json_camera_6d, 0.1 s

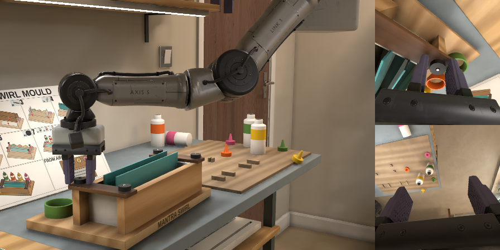R 134 -447 1934, 0 99 16, 52 -14 84, 94. L -217 104 1011, 0 99 16, -100 -1 2, 31. Base. Camera 388, 0 -99 -16
{"right": {"position": [0.134, -0.447, 1.934], "rotation": [-0.852, -0.088, 0.516, 0.523, -0.139, 0.841], "gripper": 0.094}, "left": {"position": [-0.217, 0.104, 1.011], "rotation": [-0.017, 0.162, -0.987, -1.000, -0.007, 0.016], "gripper": 0.031}, "base": [0.000, 0.000, 0.000]}

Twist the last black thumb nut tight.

{"right": {"position": [0.134, -0.447, 1.934], "rotation": [-0.852, -0.087, 0.516, 0.523, -0.139, 0.841], "gripper": 0.094}, "left": {"position": [-0.218, 0.104, 1.010], "rotation": [0.408, 0.149, -0.901, -0.913, 0.063, -0.403], "gripper": 0.031}, "base": [0.000, 0.000, 0.000]}
